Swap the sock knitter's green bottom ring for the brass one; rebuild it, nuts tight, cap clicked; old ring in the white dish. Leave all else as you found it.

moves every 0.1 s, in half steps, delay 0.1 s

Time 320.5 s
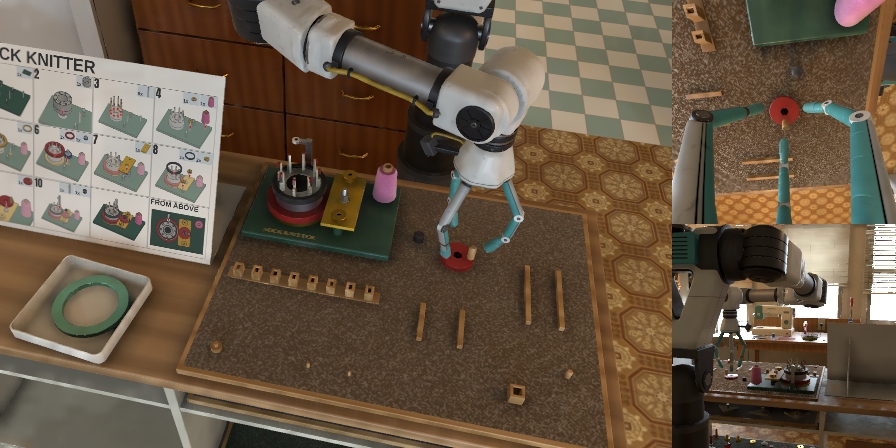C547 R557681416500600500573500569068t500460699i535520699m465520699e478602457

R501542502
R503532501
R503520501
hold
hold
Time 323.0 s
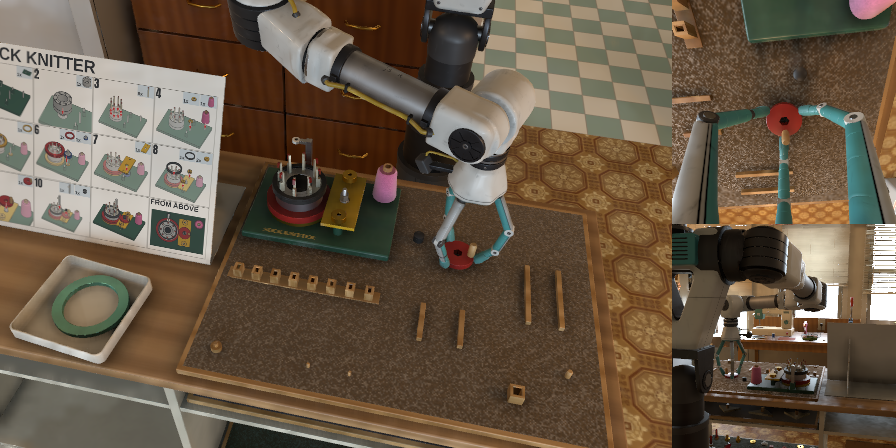C547 R556686416500600500572500570050t500469699i527516699m473516699e477603457

R429432534
R411436543502498499500
R398442548
R395442551
R395442551
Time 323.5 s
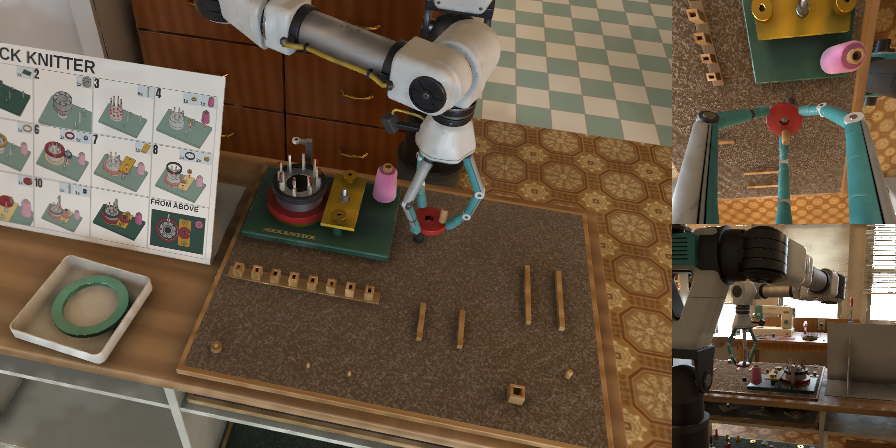C547 R538673424501600500571500570050t500469699i527516699m473516699e457596467

R395444551
R393456552
R396472548
R417514541
R444550529e463512552
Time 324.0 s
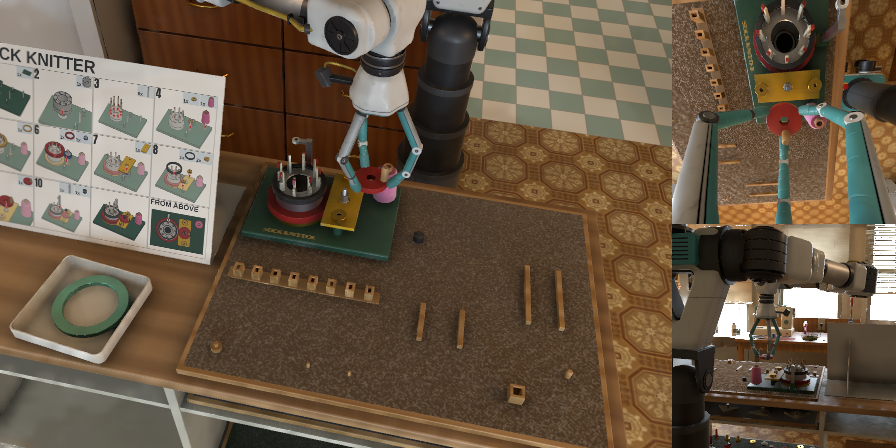C547 R515664435501600500571500570050t500469699i527516699m473516699e439592485

R474562516
R491550505
R501530502
hold
hold
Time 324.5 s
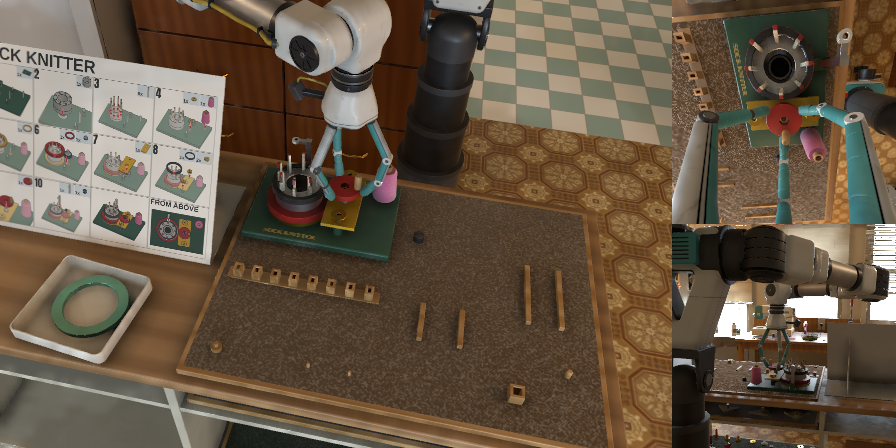C547 R509674438500600501571499570050t500469699i527516699m473516699e437595488

hold
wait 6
R501500502
R501504502
R501508502
R503510501
